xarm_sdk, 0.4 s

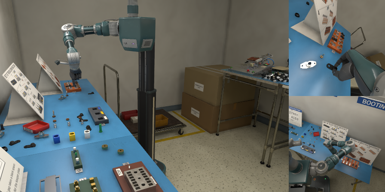R 371 -279 1002, 1 1 -100, -55 -83 -1, 1, tips 15 36 124, 16 58 125, 7 45 63, -10 43 56, -22 42 50. Base. Camera 1176 1066 1389, -72 -62 -30, -65 76 1
arm.set_servo_cartesian([371.2, -279.4, 1001.5, -179.3, -0.1, -33.7])
arm.set_gripper_position(8)
arm.move_thumb(15.3, 35.8, 123.6)
arm.move_index(16.1, 58.1, 124.6)
arm.move_middle(6.8, 45.2, 62.9)
arm.move_ring(-9.9, 42.7, 55.7)
arm.move_little(-22.0, 42.1, 50.5)
base.move(0.0, 0.0, 0.0)

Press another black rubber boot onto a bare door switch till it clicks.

arm.set_servo_cartesian([322.9, -392.1, 1001.2, -179.6, -0.6, -29.3])
arm.set_gripper_position(0)
arm.move_thumb(16.2, 45.2, 120.7)
arm.move_index(17.4, 49.6, 121.6)
arm.move_middle(6.8, 45.3, 62.8)
arm.move_ring(-10.1, 43.0, 55.6)
arm.move_little(-21.6, 42.1, 50.3)
